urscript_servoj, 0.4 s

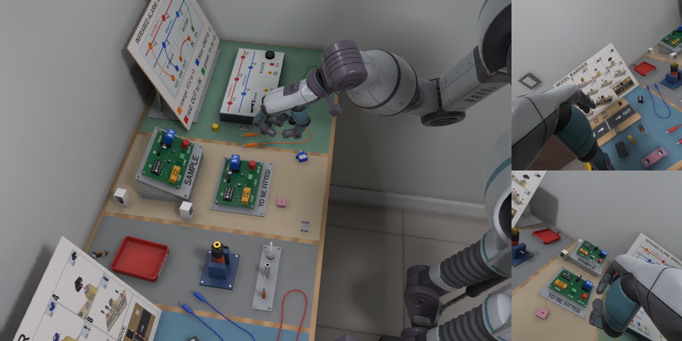R joints 25 28 -19 141 13 -98 32, 519 -160 152, 6 1 -100, 100 5 6, 3, tips 24 42 133, 26 75 136, 9 54 93. L joints -2 46 45 134 60 -91 9, 434 517 257, 0 0 -100, -100 0 0, 119, tips 21 13 152, 30 -130 154, 6 -130 154. Torso joints 511. Base. Camera 365 715 1091, 15 -62 -77, -97 -23 0
servoj([0.4423, 0.4925, -0.3316, 2.4524, 0.2262, -1.7056, 0.5608]) # right
rq_move(249) # right
set_thumb([0.024, 0.042, 0.133]) # right
set_index([0.026, 0.075, 0.136]) # right
set_middle([0.009, 0.054, 0.093]) # right
servoj([-0.0367, 0.8096, 0.7790, 2.3375, 1.0553, -1.5895, 0.1547]) # left
rq_move(0) # left
set_thumb([0.021, 0.013, 0.152]) # left
set_index([0.030, -0.130, 0.154]) # left
set_middle([0.006, -0.130, 0.154]) # left
set_torso([0.511])
set_base([0.000, 0.000, 0.0000])

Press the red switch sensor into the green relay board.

servoj([0.4426, 0.4933, -0.3277, 2.4556, 0.2349, -1.7195, 0.5599]) # right
set_index([0.026, 0.075, 0.135]) # right
set_middle([0.009, 0.054, 0.092]) # right
servoj([-0.0378, 0.8096, 0.7777, 2.3382, 1.0533, -1.5898, 0.1549]) # left
set_base([0.000, 0.000, -0.0001])
